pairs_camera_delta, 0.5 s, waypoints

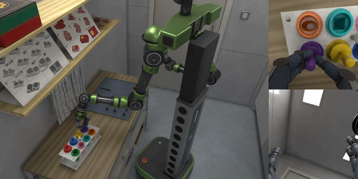R 213 -402 1719, -14 -84 -52, 76 25 -60, 126, tips 0 -75 146, 12 74 147, -12 74 147. L -368 267 1591, 2 77 64, -57 53 -63, 2, tips 0 9 146, 12 -9 147, -12 -11 147. Base. Camera 2122, 1 -78 -63

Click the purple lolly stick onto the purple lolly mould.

R: position x=+3 y=+0 z=+1 rotation rx=-0.1 ry=+0.0 rz=+0.0 thumb thumb_x=+0 thumb_y=+0 thumb_z=+0 index index_x=+0 index_y=+0 index_z=+0 middle middle_x=+0 middle_y=+0 middle_z=+0 | L: position x=+6 y=+20 z=+17 rotation rx=+0.0 ry=-0.1 rz=+0.1 grip=-2 thumb thumb_x=+0 thumb_y=-2 thumb_z=+0 index index_x=+0 index_y=+3 index_z=-1 middle middle_x=+0 middle_y=+2 middle_z=-1 | base forward=+0 left=+0 turn_left=+0.0
